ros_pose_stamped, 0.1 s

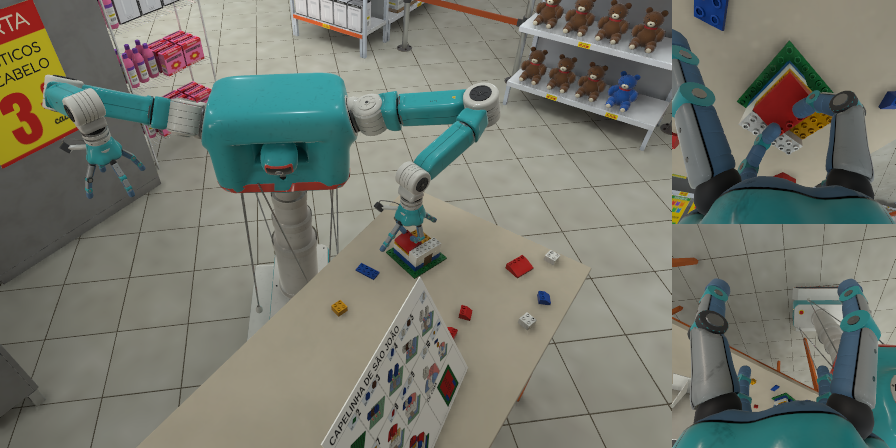R 327 -394 326, 0 0 -100, -70 71 0, 126, tips 0 -73 123, 72 0 123, 0 72 123, -72 0 123. L 333 369 84, 2 2 -100, -83 -56 -3, 22, tips 0 21 111, 97 0 108, 0 -14 112, -96 0 109. Base. Camera 1345 169 1137, -71 -1 -70, 2 100 -3
right_pose: {position: {x: 0.3269, y: -0.3935, z: 0.3258}, orientation: {x: 0.380, y: -0.925, z: -0.003, w: 0.000}}
right_gripper: {position: 0.1261}
right_thumb: {thumb_x: 0.0000, thumb_y: -0.0726, thumb_z: 0.1232}
right_index: {index_x: 0.0724, index_y: 0.0000, index_z: 0.1233}
right_middle: {middle_x: 0.0000, middle_y: 0.0724, middle_z: 0.1233}
right_ring: {ring_x: -0.0724, ring_y: 0.0000, ring_z: 0.1233}
left_pose: {position: {x: 0.3332, y: 0.3685, z: 0.0837}, orientation: {x: -0.882, y: 0.470, z: -0.005, w: 0.013}}
left_gripper: {position: 0.0218}
left_thumb: {thumb_x: 0.0000, thumb_y: 0.0209, thumb_z: 0.1114}
left_index: {index_x: 0.0967, index_y: 0.0000, index_z: 0.1082}
left_middle: {middle_x: 0.0000, middle_y: -0.0143, middle_z: 0.1115}
left_ring: {ring_x: -0.0961, ring_y: 0.0000, ring_z: 0.1086}
base: {forward: 0.0000, left: 0.0000, turn_left: 0.000}

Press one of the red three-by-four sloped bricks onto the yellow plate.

right_pose: {position: {x: 0.3268, y: -0.3934, z: 0.3258}, orientation: {x: 0.380, y: -0.925, z: -0.003, w: 0.000}}
right_index: {index_x: 0.0723, index_y: 0.0000, index_z: 0.1233}
right_middle: {middle_x: 0.0000, middle_y: 0.0723, middle_z: 0.1233}
left_pose: {position: {x: 0.3336, y: 0.3672, z: 0.0794}, orientation: {x: -0.882, y: 0.470, z: -0.002, w: 0.009}}
left_gripper: {position: 0.0135}
left_thumb: {thumb_x: 0.0000, thumb_y: 0.0164, thumb_z: 0.1114}
left_index: {index_x: 0.0967, index_y: 0.0000, index_z: 0.1083}
left_middle: {middle_x: 0.0000, middle_y: -0.0088, middle_z: 0.1115}
left_ring: {ring_x: -0.0960, ring_y: 0.0000, ring_z: 0.1088}
base: {forward: -0.0002, left: 0.0000, turn_left: 0.000}
